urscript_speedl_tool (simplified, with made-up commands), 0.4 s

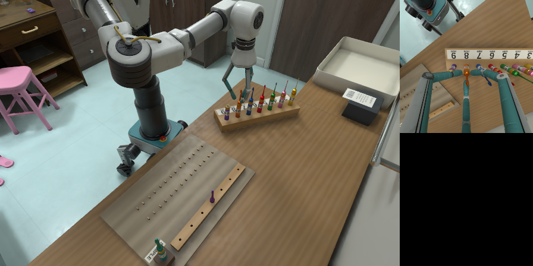R 144 581 712, 3 100 -3, 97 -3 -22, 24, tips 0 -18 200, 16 10 199, -16 9 200. Base. Camera 724, -1 74 67, 100 1 0

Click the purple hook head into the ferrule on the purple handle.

speedl(in_tool([-0.035, 0.004, -0.212, 0.01, 0.00, -0.25]), a=5)
rq_move(220)
set_thumb([0.000, 0.000, 0.000])
set_index([0.000, 0.000, 0.000])
set_middle([0.000, 0.003, 0.000])
set_base([0.000, 0.000, 0.000])
